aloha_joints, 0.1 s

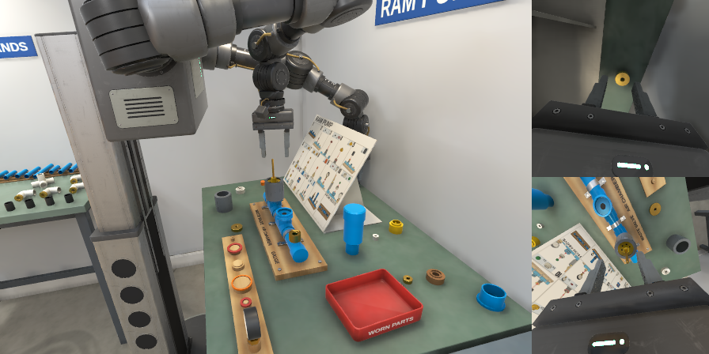R joints 100 -12 -104 119 -71 1 143, 317 36 232, 1 0 -100, -97 23 -1, 55. L joints 78 9 -125 43 -55 17 49, 635 231 39, 0 0 -100, 100 10 0, 44. Torso joints 850. Base. Camera 216 -767 491, 8 92 -38, 99 -11 -6
[1.363, 0.156, -2.183, 0.748, -0.960, 0.302, 0.850, 0.40, 1.754, -0.201, -1.823, 2.080, -1.235, 0.015, 2.492, 0.50, 0.850, 0.000, 0.000, 0.000]

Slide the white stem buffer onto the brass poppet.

[1.364, 0.154, -2.184, 0.747, -0.961, 0.303, 0.850, 0.40, 1.758, -0.067, -1.850, 2.133, -1.227, 0.002, 2.300, 0.30, 0.850, 0.000, 0.000, 0.001]
